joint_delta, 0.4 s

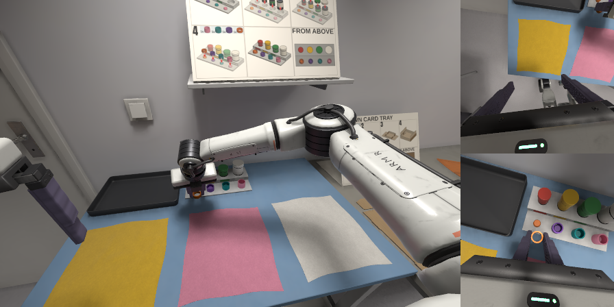R joints 98 21 -110 85 -106 66 78, 609 -111 40, 42 -6 -91, -15 -99 0, 30. L joints 123 45 -98 108 -63 98 -117, 398 189 240, 0 0 -100, 0 -100 0, 128. Torso joints 300. Base. Head -25 32. Camera 151 -38 491, 77 -36 -53, -42 -91 0

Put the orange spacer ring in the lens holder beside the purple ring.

R495479504468505507507470 B500500500 E501501
